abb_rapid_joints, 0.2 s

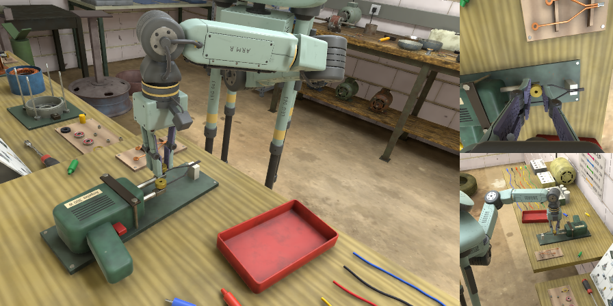R joints -49 112 81 97 66 96 -109, 720 -30 973, 0 0 -100, -85 52 0, 19. Torso joints 609. Camera 1180 226 1336, -82 -21 -53, -31 95 11
MoveAbsJ [-48.9,112.4,81.1,96.7,66.4,95.5,-109.3], vmax, fine, tool0;
g_MoveTo 19.2;
Set_torso [609.1];

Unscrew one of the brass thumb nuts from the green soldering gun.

MoveAbsJ [-49.1,112.8,81.0,96.6,66.1,95.4,-138.7], vmax, fine, tool0;
g_MoveTo 12.4;
